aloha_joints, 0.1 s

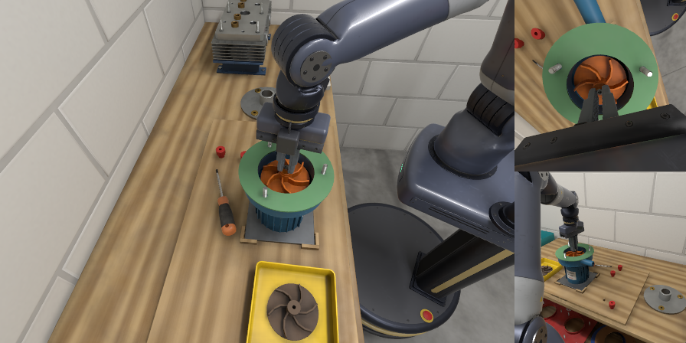R joints -49 36 71 0 72 -56, 392 384 199, 1 1 -100, -96 -26 -2, 9. Torso joints 518. Base. Camera 262 692 596, 33 -52 -78, -85 -53 0
[-0.856, 0.620, 1.238, -0.001, 1.262, -0.982, 0.09, 0.518, 0.000, 0.000, 0.000]

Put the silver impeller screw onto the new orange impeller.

[-0.855, 0.619, 1.243, -0.002, 1.266, -0.460, 0.00, 0.518, 0.000, 0.000, 0.000]
